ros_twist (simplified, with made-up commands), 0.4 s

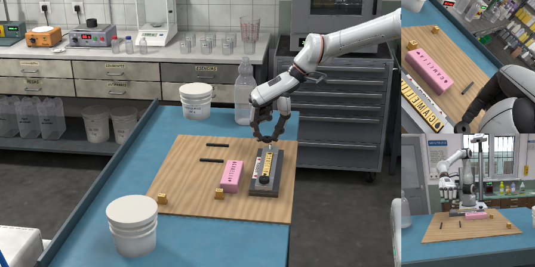R 552 -149 85, 5 0 -100, 95 30 5, 11, tips 22 43 177, 22 87 178, 9 64 89, -15 61 80, -31 60 72. Base. Camera 359 1329 795, 23 -87 -43, -97 -24 -4

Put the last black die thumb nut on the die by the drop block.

twist: {linear: {x: -0.020, y: -0.010, z: -0.005}, angular: {x: 0.01, y: 0.01, z: 0.00}}
gripper: {position: 0.000}
thumb: {thumb_x: 0.000, thumb_y: 0.000, thumb_z: 0.000}
index: {index_x: 0.000, index_y: 0.000, index_z: 0.000}
middle: {middle_x: 0.000, middle_y: 0.000, middle_z: 0.000}
ring: {ring_x: 0.000, ring_y: 0.000, ring_z: 0.000}
little: {little_x: 0.000, little_y: 0.000, little_z: 0.000}
cmd_vel: {linear: {x: 0.000, y: 0.000}, angular: {z: 0.000}}
